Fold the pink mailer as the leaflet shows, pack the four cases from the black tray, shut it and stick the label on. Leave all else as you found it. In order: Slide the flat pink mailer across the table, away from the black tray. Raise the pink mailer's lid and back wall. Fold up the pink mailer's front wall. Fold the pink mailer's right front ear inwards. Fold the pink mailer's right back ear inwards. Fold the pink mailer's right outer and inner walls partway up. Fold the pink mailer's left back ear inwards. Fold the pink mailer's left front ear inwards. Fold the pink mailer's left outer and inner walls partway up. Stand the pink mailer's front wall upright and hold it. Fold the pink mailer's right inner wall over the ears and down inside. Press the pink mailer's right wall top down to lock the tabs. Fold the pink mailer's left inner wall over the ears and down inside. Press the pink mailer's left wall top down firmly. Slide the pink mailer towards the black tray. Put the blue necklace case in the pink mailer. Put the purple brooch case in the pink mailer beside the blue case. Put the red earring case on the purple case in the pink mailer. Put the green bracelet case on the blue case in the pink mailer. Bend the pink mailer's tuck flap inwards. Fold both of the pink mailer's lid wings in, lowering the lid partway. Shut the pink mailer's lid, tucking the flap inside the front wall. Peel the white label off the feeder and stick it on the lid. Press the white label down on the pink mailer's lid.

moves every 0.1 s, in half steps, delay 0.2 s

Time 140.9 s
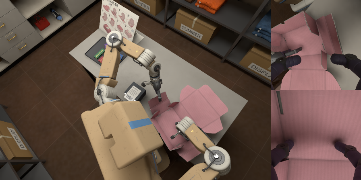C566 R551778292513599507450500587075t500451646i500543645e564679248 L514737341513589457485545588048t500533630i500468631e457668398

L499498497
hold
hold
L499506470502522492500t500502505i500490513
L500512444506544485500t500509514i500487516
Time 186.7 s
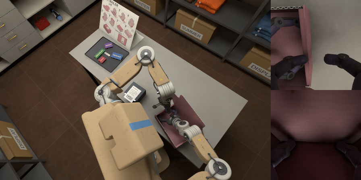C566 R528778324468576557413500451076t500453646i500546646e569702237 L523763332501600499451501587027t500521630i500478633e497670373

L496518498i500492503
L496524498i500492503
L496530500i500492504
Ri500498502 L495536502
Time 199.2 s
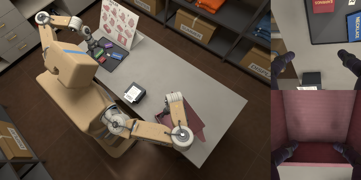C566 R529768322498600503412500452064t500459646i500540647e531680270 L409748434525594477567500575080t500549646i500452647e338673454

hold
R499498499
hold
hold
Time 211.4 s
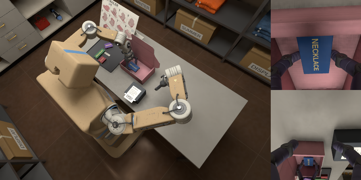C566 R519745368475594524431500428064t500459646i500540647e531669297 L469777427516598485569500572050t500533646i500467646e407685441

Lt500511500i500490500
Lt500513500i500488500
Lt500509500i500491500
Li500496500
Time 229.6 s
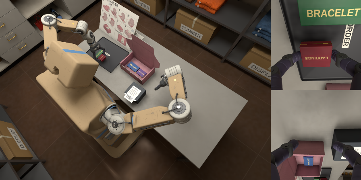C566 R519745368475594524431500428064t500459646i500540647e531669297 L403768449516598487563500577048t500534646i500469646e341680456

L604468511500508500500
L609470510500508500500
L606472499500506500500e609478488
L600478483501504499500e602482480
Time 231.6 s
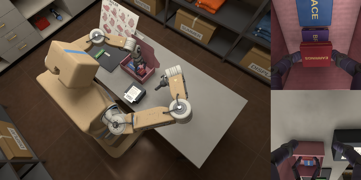C566 R519745368475594524431500428064t500459646i500540647e531669297 L486771410515598486569500572048t500534646i500469646e423684422

hold
hold
hold
hold
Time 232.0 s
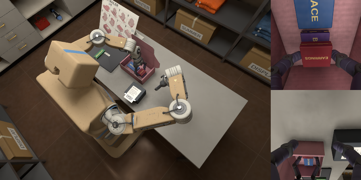C566 R519745368475594524431500428064t500459646i500540647e531669297 L486773411515598486569500572048t500534646i500469646e423685422

hold
L493498501
hold
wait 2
Lt500492499i500512498
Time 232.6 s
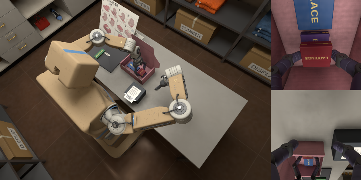C566 R519745368475594524431500428064t500459646i500540647e531669297 L486773411515598486569500572049t500534646i500468646e422685423

Lt500499500i500501500
Lt500502500i500498500
Lt500504500i500496500
Lt500507500i500493500
Lt500507500i500492500
Lt500503500i500495500
L496496501
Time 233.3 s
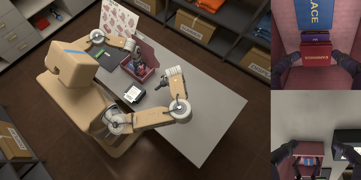C566 R519745368475594524431500428064t500459646i500540647e531669297 L486773411515598486569500572057t500538646i500464646e422685423

L496494501
L496494498
L493468498
L490424498
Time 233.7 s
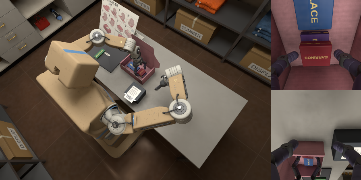C566 R519745368475594524431500428064t500459646i500540647e531669297 L486772411515598486569500572066t500541646i500459646e422685423

L474410511
L451426533e458442543
L429452553
L416476566
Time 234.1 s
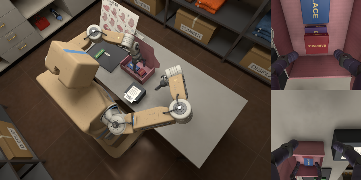C566 R519745367475594524431500428064t500459646i500540647e531669297 L484760412516598486569499573065t500541646i500459646e419677426

L413486571
L413490571
L410492571
L409492572
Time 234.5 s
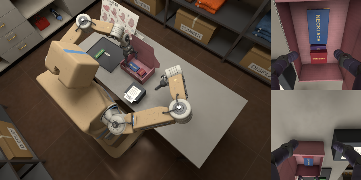C566 R519745368475594524431500428064t500459646i500540647e531669297 L468753425516598486569499573065t500541646i500459646e404670441

L412490572
L410490574
L415494564499492501500
L424500545499476501500
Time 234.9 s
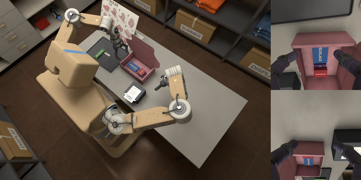C566 R519745368475594524431500428064t500459646i500540647e531669297 L449752441516598486569499573065t500541646i500459646e385669451

L430504531501460501500e433506514
L436508519501450501500e437510510
L442510514500444500500e438512507
L443510513499442501500
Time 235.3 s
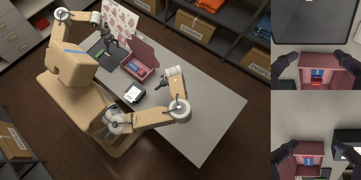C566 R519745368475594524431500428064t500459646i500540647e531669297 L432752452518598488556500583065t500541646i500459646e367670456

L443508510499444501500
L443510510501444501500
L442510511501444501500
L443510513500444500500
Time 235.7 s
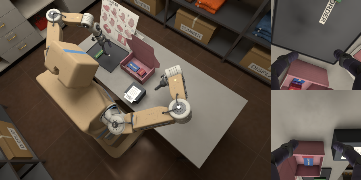C566 R519745368475594524431500428064t500459646i500540647e531669297 L420755455521598496516500599065t500541646i500459646e353673457

L442510511500442500500
L443510510499442501500
L443510510499444501500
L445510511501444501500
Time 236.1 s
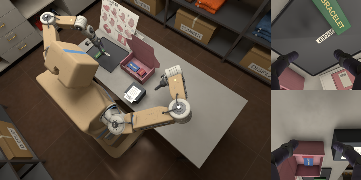C566 R519745368475594524431500428064t500459646i500540647e531669297 L408757458521598506474500596065t500541646i500459646e341676456

L445508511501444501500
L443508513500442500500e471508489
L456506509500456500500e480500491
L477502502500478500500e496498496
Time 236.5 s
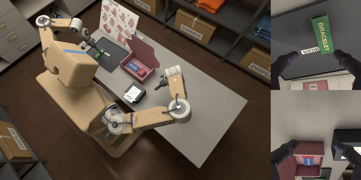C566 R519745368475594524431500428064t500459646i500540647e531669297 L395760461516598514436500577065t500541646i500459646e333680453

Le504502502
hold
hold
hold
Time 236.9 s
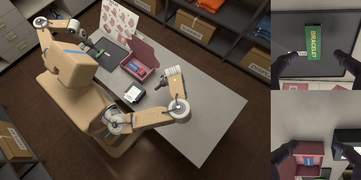C566 R519745368475594524431500428064t500459646i500540647e531669297 L390761463513598516422500562065t500541646i500459646e329680452

hold
hold
L503496497
L504496496
L502498496
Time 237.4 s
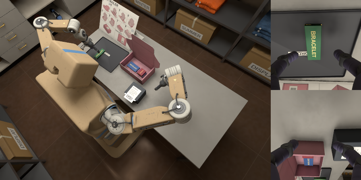C566 R519745368475594524431500428064t500459646i500540647e531669297 L390761463513598516422500562065t500541646i500459646e329680452

hold
hold
L507522504t500499500i500501500
L515548510500502500500
L515560513
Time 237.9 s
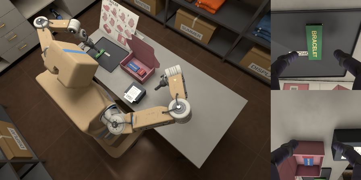C566 R519745368475594524431500428064t500459646i500540647e531669297 L390761463513598516422500562065t500541646i500459646e330680452

L511558512
L507544507
L503524503
L500508500
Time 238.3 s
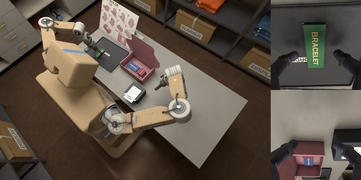C566 R519745368475594524431500428064t500459646i500540647e531669297 L393773465513598516422500563064t500541646i500460647e335684455

hold
hold
hold
Lt500495500i500505500
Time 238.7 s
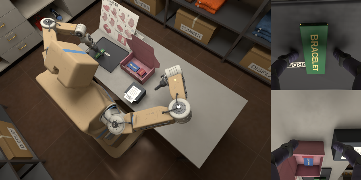C566 R519745368475594524431500428064t500459646i500540647e531669297 L394777466513598516422500563064t500541646i500460647e336686455

hold
Lt500495500i500505500
Lt500495500i500505500
Lt500495500i500505500
Lt500495500i500505500
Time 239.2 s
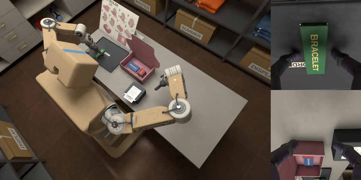C566 R519745368475594524431500428064t500459646i500540647e531669297 L394777466514598516422500563055t500536646i500464647e336686455

Lt500495500i500505500
Lt500495500i500505500
Lt500495500i500505500
Lt500495500i500505500
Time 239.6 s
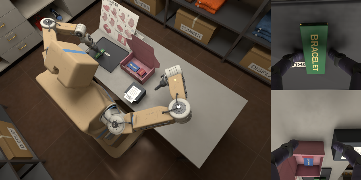C566 R519745368475594524431500428064t500459646i500540647e531669297 L394777466514598516422500563044t500530646i500469647e336686455

Lt500498500i500501500
Lt500494498i500509498
Lt500489496i500517495
Lt500484494i500524491
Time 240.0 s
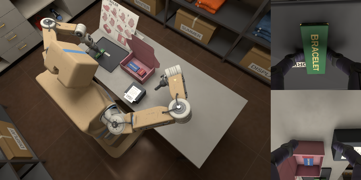C566 R519745368475594524431500428064t500459646i500540647e531669297 L394777466514598516422500563038t500526647i500472647e336686455

L500490497t500485495i500523492
L500480497t500485495i500524492
L503458497500504500500
L507430496500510500500i500523492e503468497
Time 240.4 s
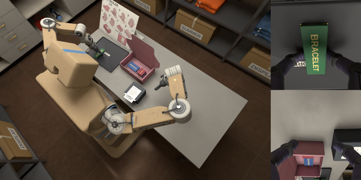C566 R519745368475594524431500428064t500459646i500540647e531669297 L394776466514598516422500563034t500524645i500474646e336686455

L520428492501524501500
L536454488501542501500
L546480484499552501500
L550486486500556500500
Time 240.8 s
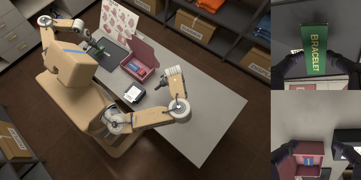C566 R519745368475594524431500428064t500459646i500540647e531668297 L397764465515598515431500573034t500524646i500474646e335680454

L549486484500556500500
L547486483499556499500
L549486484499554499500e541484505
L549486484501556499500
